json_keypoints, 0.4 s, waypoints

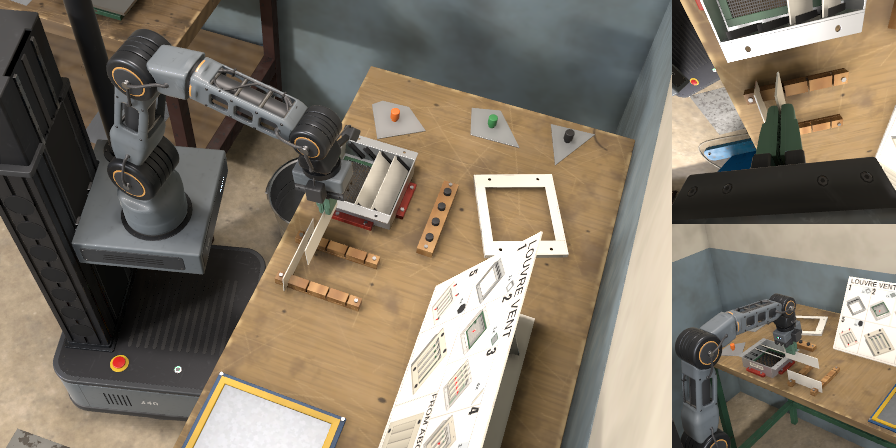R 460 -132 122, 11 -3 -99, 96 -26 11, 1. Base. Camera 566 -1068 1386, -6 57 -82, 99 11 1
{"arm": {"points": [447.1, -128.3, 240.9, 450.2, -129.0, 120.4, 470.2, -134.3, 122.8]}, "base": [0.0, 0.0, 0.000]}

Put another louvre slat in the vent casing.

{"arm": {"points": [392.8, 10.5, 215.5, 449.4, 0.6, 109.7, 465.6, -3.6, 120.6]}, "base": [-0.1, 0.0, 0.000]}
